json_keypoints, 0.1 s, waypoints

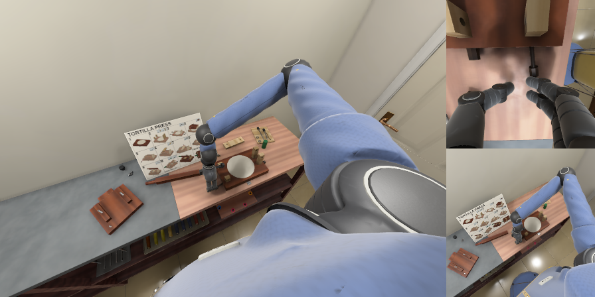R 520 -178 917, 0 6 -100, -99 17 1, 22, tips 0 -24 176, 15 19 177, -15 23 178. Base. Head -30 49. Camera 124 -42 1699, 57 -33 -75, -50 -87 0
{"arm": {"points": [520.3, -185.5, 1036.4, 540.9, -181.5, 916.3, 499.0, -174.3, 916.9], "thumb": [0.0, -24.0, 176.3], "index": [15.2, 19.3, 177.4], "middle": [-15.2, 22.6, 178.2]}, "base": [0.0, 0.0, 0.000], "head": [-0.520, 0.850]}

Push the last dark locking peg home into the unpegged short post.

{"arm": {"points": [519.5, -188.6, 1035.6, 540.1, -186.8, 915.6, 498.4, -181.2, 915.9], "thumb": [0.0, -24.4, 176.3], "index": [15.2, 18.3, 176.4], "middle": [-15.2, 22.1, 178.0]}, "head": [-0.512, 0.852]}
